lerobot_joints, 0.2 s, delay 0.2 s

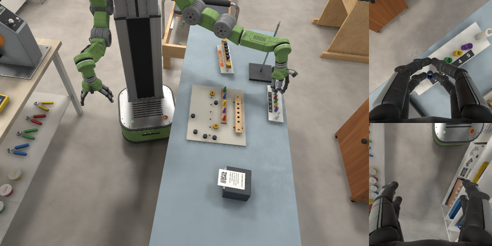R joints 11 -30 71 72 118 150 17, 423 -263 62, 0 0 -100, 0 100 0, 126, tips 18 -74 147, 18 74 147, -18 74 147, -18 -74 147. L joints 53 42 28 24 161 89 -137, 505 719 70, 28 19 -94, 54 -84 0, 0, tips 18 7 146, 18 -6 146, -18 -14 147, -18 13 147. Torso joints 686. Base. Camera 1382 -35 1143, -56 15 -82, 18 98 5
{"right_j1.pos": 11.1, "right_j2.pos": -30.3, "right_j3.pos": 71.5, "right_j4.pos": 72.5, "right_j5.pos": 118.1, "right_j6.pos": 150.2, "right_j7.pos": 17.0, "right_grip.pos": 100, "right_thumb_x.pos": 18.4, "right_thumb_y.pos": -73.9, "right_thumb_z.pos": 146.7, "right_index_x.pos": 18.4, "right_index_y.pos": 73.7, "right_index_z.pos": 146.7, "right_middle_x.pos": -18.4, "right_middle_y.pos": 73.7, "right_middle_z.pos": 146.7, "right_ring_x.pos": -18.4, "right_ring_y.pos": -73.7, "right_ring_z.pos": 146.7, "left_j1.pos": 53.4, "left_j2.pos": 42.0, "left_j3.pos": 28.0, "left_j4.pos": 23.9, "left_j5.pos": 160.7, "left_j6.pos": 89.5, "left_j7.pos": -137.5, "left_grip.pos": 0, "left_thumb_x.pos": 18.3, "left_thumb_y.pos": 7.3, "left_thumb_z.pos": 145.9, "left_index_x.pos": 18.4, "left_index_y.pos": -5.8, "left_index_z.pos": 145.8, "left_middle_x.pos": -18.4, "left_middle_y.pos": -14.2, "left_middle_z.pos": 147.5, "left_ring_x.pos": -18.4, "left_ring_y.pos": 13.0, "left_ring_z.pos": 147.2, "t1.pos": 686.4, "forward.pos": 0.0, "left.pos": 0.0, "turn_left.pos": 0.0}

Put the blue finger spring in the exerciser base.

{"right_j1.pos": 11.1, "right_j2.pos": -30.2, "right_j3.pos": 71.4, "right_j4.pos": 72.5, "right_j5.pos": 118.1, "right_j6.pos": 150.2, "right_j7.pos": 17.0, "right_grip.pos": 100, "right_thumb_x.pos": 18.4, "right_thumb_y.pos": -73.8, "right_thumb_z.pos": 146.7, "right_index_x.pos": 18.4, "right_index_y.pos": 73.6, "right_index_z.pos": 146.7, "right_middle_x.pos": -18.4, "right_middle_y.pos": 73.6, "right_middle_z.pos": 146.7, "right_ring_x.pos": -18.4, "right_ring_y.pos": -73.6, "right_ring_z.pos": 146.7, "left_j1.pos": 53.3, "left_j2.pos": 42.6, "left_j3.pos": 25.2, "left_j4.pos": 23.7, "left_j5.pos": 162.1, "left_j6.pos": 86.2, "left_j7.pos": -136.4, "left_grip.pos": 0, "left_thumb_x.pos": 18.3, "left_thumb_y.pos": 5.6, "left_thumb_z.pos": 145.2, "left_index_x.pos": 18.4, "left_index_y.pos": -2.9, "left_index_z.pos": 144.5, "left_middle_x.pos": -18.4, "left_middle_y.pos": -6.3, "left_middle_z.pos": 145.1, "left_ring_x.pos": -18.4, "left_ring_y.pos": 5.5, "left_ring_z.pos": 144.6, "t1.pos": 686.4, "forward.pos": 0.0, "left.pos": 0.0, "turn_left.pos": 0.0}
